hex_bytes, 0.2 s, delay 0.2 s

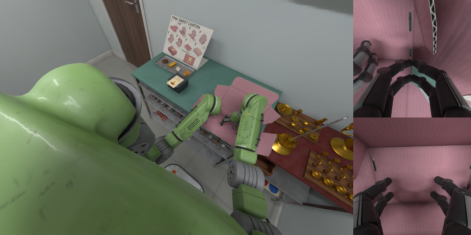R 342 670 311, 0 100 0, -79 0 62, 89, tips 18 -50 146, 18 55 146, -18 50 146, -18 -52 147. L 236 635 419, 34 84 43, -78 0 62, 0, tips 18 7 147, 18 -7 146, -18 -5 144, -18 3 144. Base. Camera 1507, 0 87 49, 100 0 0

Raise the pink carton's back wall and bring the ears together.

8356A56B980080080085380080F8038007A58008007A580080085A8008038007FA800800800FFF800800800800800800800800800800800800800800800
